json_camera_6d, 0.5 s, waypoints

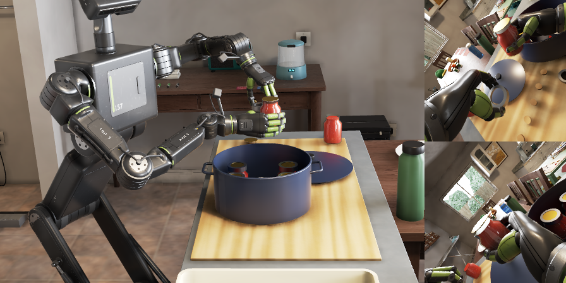R 196 -84 2068, 70 -20 68, 71 15 -69, 50, tips 16 11 124, 20 76 125, 4 76 125, -12 78 122, -28 79 109. L 164 -127 2232, 5 94 34, -74 -19 64, 51, tips 15 -15 124, 24 -81 125, 6 -80 125, -10 -43 56, -22 -42 51. Base. Camera 1634, -5 -94 -33
{"right": {"position": [0.196, -0.084, 2.068], "rotation": [-0.034, -0.969, -0.244, 0.710, 0.149, -0.688], "gripper": 0.050, "thumb": [0.016, 0.011, 0.124], "index": [0.020, 0.076, 0.125], "middle": [0.004, 0.076, 0.125], "ring": [-0.012, 0.078, 0.122], "little": [-0.028, 0.079, 0.109]}, "left": {"position": [0.164, -0.127, 2.232], "rotation": [-0.667, 0.284, -0.689, -0.743, -0.192, 0.641], "gripper": 0.051, "thumb": [0.015, -0.015, 0.124], "index": [0.024, -0.081, 0.125], "middle": [0.006, -0.080, 0.125], "ring": [-0.010, -0.043, 0.056], "little": [-0.022, -0.042, 0.051]}, "base": [0.000, 0.000, 0.000]}

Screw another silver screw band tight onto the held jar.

{"right": {"position": [0.196, -0.085, 2.067], "rotation": [-0.032, -0.970, -0.242, 0.711, 0.148, -0.688], "gripper": 0.035, "thumb": [0.016, 0.045, 0.118], "index": [0.020, 0.059, 0.122], "middle": [0.005, 0.064, 0.122], "ring": [-0.012, 0.073, 0.120], "little": [-0.026, 0.075, 0.109]}, "left": {"position": [0.176, -0.169, 2.140], "rotation": [0.110, 0.329, -0.938, -0.993, 0.084, -0.087], "gripper": 0.036, "thumb": [0.017, -0.039, 0.119], "index": [0.022, -0.067, 0.123], "middle": [0.006, -0.068, 0.122], "ring": [-0.010, -0.043, 0.056], "little": [-0.021, -0.041, 0.051]}, "base": [0.000, 0.000, 0.000]}
